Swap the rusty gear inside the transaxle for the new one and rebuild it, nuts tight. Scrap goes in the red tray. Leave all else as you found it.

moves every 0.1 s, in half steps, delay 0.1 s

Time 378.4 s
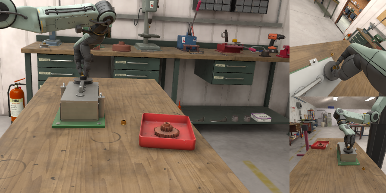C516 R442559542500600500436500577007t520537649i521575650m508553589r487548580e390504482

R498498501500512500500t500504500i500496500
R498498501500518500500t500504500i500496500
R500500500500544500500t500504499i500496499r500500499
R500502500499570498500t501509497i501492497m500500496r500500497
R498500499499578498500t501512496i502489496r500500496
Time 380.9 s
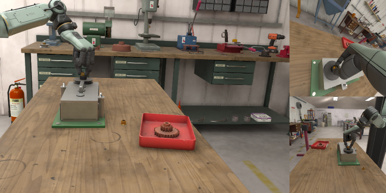C516 R442559542500600500585500448003t519541648i521571650m508554576r487552568e362514484

R500498500498574501500
R499498498500546500500
R499498498
hold
hold
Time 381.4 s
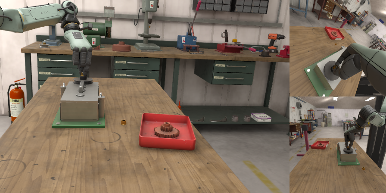C516 R442559542501600500555500417003t519541648i521571650m508554576r487552568e370508496

R500498500501496502500t501507498i501494498
R500500500501492502500t499500500i500501500
R498500501500484500500
R498500499500474500500t500499500
R499500498500452500500t500499500i500500499
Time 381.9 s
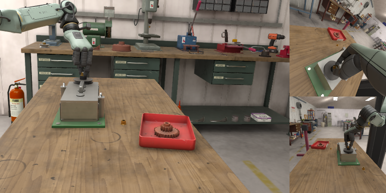C516 R442559542500600500562500422005t519540649i521573650m508554576r487552568e369509495

R500500500500432500500t500498500i500501500
R498500501500424500500t500495500i499505500m500500501r500500501
R500500500502422499500t500494500i499506500m500501504r500498505
R500500500501424498500t500496500i499506500m500499508r500499506
R499500498501428498500t500499500i500502500m500496507r500499506
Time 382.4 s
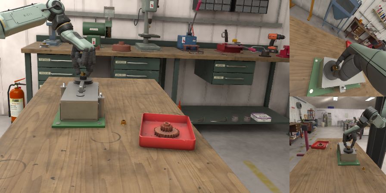C516 R442559542499600499597501476013t519534649i521578650m508554578r487551571e360515481

R500500500502432499500m500499507r500499506
R500500500502436499500i500498500m500500506r500498505
R500500500502440499500r500498504
R500500500502442499500
R500500500502444499500m500500501
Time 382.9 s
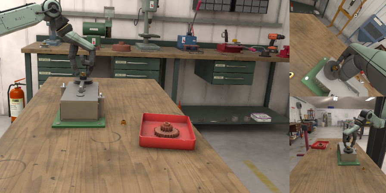C516 R442559542500600499593500537013t519534649i521579650m508552588r487549579e354518470

R499500498501444502500
R501500498501444502500
R502500499500444500500
R500500500500444500500
R500500500501440502500
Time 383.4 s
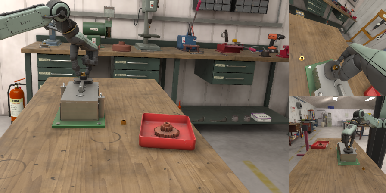C516 R442559542500600499561500579013t519534649i521578650m508552589r487548579e357518468

R500500500501436502500
R502500499500434500500
R502500499500432500500
R500500500501428502500
R500500500501422502500
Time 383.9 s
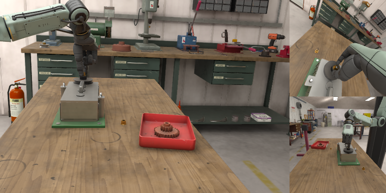C516 R442559542501600500504500600013t519534649i521578650m508552589r487548579e369515471

R500500500499420502500
R500500500498420501500
R500500500498424501500
R500498500499452502500
R500498500499482502500
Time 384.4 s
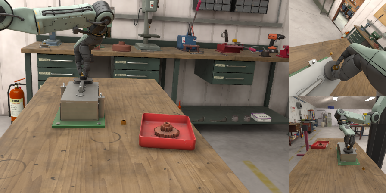C516 R442559542500600500437500578013t519534649i521578650m508552589r487548579e388506481

hold
hold
R498500501500504500500t500502500i500498500
Rt500505500i500495500
R500500500500506500500t500505500i500495500
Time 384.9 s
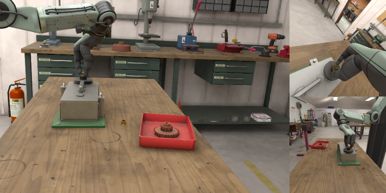C516 R442559542500600500436500577011t519535649i521578650m508552589r487548579e390504482

R500500500499508498500t500505500i501494500
R500500500500510500500t500505500i501495500
R500500500500518500500t500501500i500499500
R500500500500544500500t501505498i501495498m500500499r500500499
R500500500500570500500t501509497i501490497m500500496r500500497
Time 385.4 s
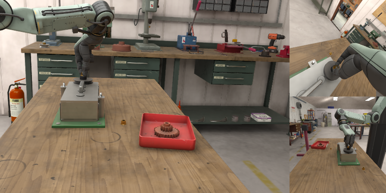C516 R442559542500600500447500585004t519539649i521572651m508552589r487548579e388506481

R498500499500580500500t501512496i502487496r500500496
R498498499499580498500i502488496m500500496
R498498501501576498500t501512497i502487496m500500496r500500497
R500500500501572498500t502512497m500500496r500500497
R499498498499570498500m500500496r500500497
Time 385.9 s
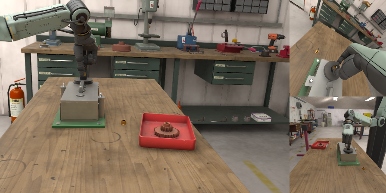C516 R442559542500600500517500599002t519541648i521571650m508553583r487548574e369515472

R498498499499566498500m500500496r500501497
R500500500499562498500m500500496r500501497
R500500500500560500500
R500498500500556500500m500501497r500501497
R500500500499556498500
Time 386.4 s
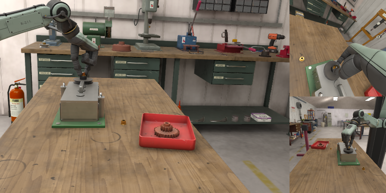C516 R442559542499600500570500571002t519541648i521571650m508553577r487549570e357518468

R498500501499556498500
R498498501500556500500r499502499
R500500500500556500500
R500500500498560501500
R498498501498562501500
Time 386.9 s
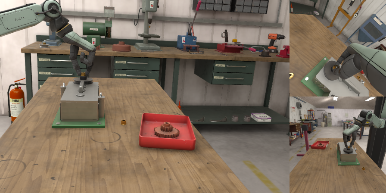C516 R442559542500600501597500526002t519541648i521571650m508554576r486552567e354518469

R500500500498566501500
R500500500500570500500
R498498499500572500500
R500498500498576501500
R500500500498578501500
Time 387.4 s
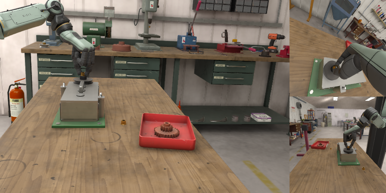C516 R442559542500600501592500461002t520541649i521571650m508554576r486552567e359516480

R500498500498580501500
R500498500501574502500
R500498500501546502500
hold
hold
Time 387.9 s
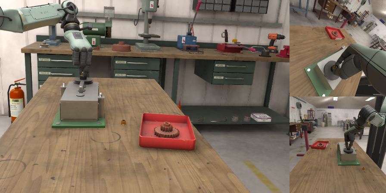C516 R442559542500600500555500417002t519541649i521571650m508554576r486552567e370508496

hold
hold
R500500500500496500500t501509497i501491497
R498500501500492500500t500503499i500497499
R498500499500484500500t500499500i500501500
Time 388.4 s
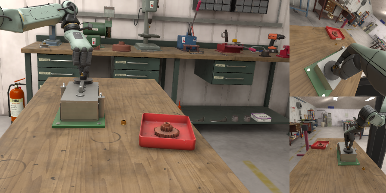C516 R442559542500600500557500418003t520541649i521571650m508554576r486552567e370508496

R499500498500476500500
R500500500500452500500t500499500i500501500
R498500501500430500500t500499500
R498500499500420500500t500497500i500503500
R499500498502420499500t499494500i499506499m500499503r500498503
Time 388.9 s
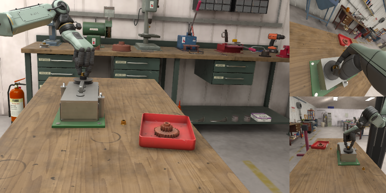C516 R442559542499600499586500449006t520539649i521574651m508554576r486552567e364513488

R500500500501424498500t500496500i499506499m500500505r501497507
R500500500501428498500i499503500m500497507r501497508
R500500500502430499500m499499508r501498507
R500500500502434499500m499500505r500500505
R499500498502438499500m500502504r500500504
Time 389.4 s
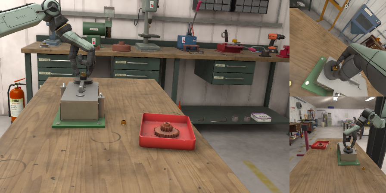C516 R442559542500600499599500517012t520534649i520580650m508551584r487548577e355518472

R499500498502440501500i500499500m500500503
R502500499502442501500m500500503
R502500499502444499500m500500503
R500500500500444500500
R500500500500442500500
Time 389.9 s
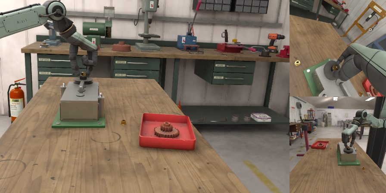C516 R442559542500600500575500567013t520534649i520579650m508552589r487548580e355519467

R500500500500440500500
R502500499501438502500
R502500499501434502500
R502500499500430500500
R500500500500426500500
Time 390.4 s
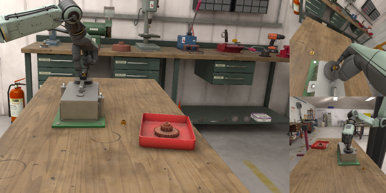C516 R442559542501600500524500597013t520534649i520579650m508552590r487548580e364517470

R500500500499424502500
R500500500499420502500
R500500500499416502500
R500500500499416502500
R500498500498422501500
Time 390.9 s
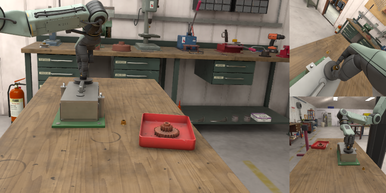C516 R442559542501600500451500587013t520534649i520579650m508552590r487548580e383509478

R500498500500450500500
hold
hold
hold
R500500500498502501500t500503500i501495500
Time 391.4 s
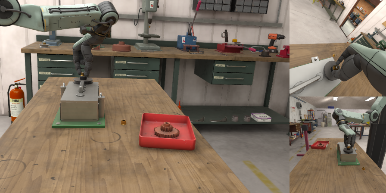C516 R442559542500600501427500569013t520534649i520579650m508552590r487548580e392502484

R500502500498504501500t500505500i501494500
R500500500500506500500i501493500
R498500501500508500500t500505500i501494500
R498500499500510500500t499504500i500496500
R499500498500518500500t500501500i500497499
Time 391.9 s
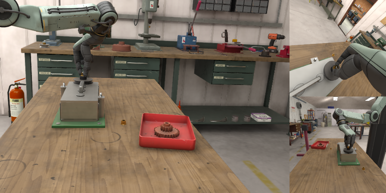C516 R442559542500600500431500572004t520539649i522572651m508552590r487548580e391503483

R500500500500542500500t501505498i501493497m500500498r500500499
R500500500500564500500t502509497i502488496m500499496r500500496
R499500498500574500500t502512496i502487496
R499500498500574500500m500500496r500500496
R499498498501572498500i502487496m500500496r500500497
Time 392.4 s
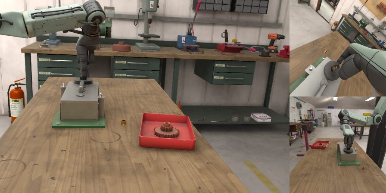C516 R442559542499600499475500597001t519541648i521571650m508552586r487548576e381510477

R500498500501570498500m500500496r500500497
R500500500499568498500m500500496r500500497
R499498498499566498500m500500496r500501497
R499498498499562498500
R499500498499558498500m500500497r500501497
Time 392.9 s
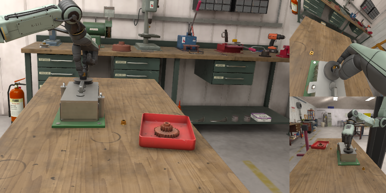C516 R442559542500600500538500592002t519541648i521571650m508552580r487549571e364517470

R499498498499552498500
R499498498499544498500m500501498r500501498
R499498498500526500500
Rm500502498r499502499
hold
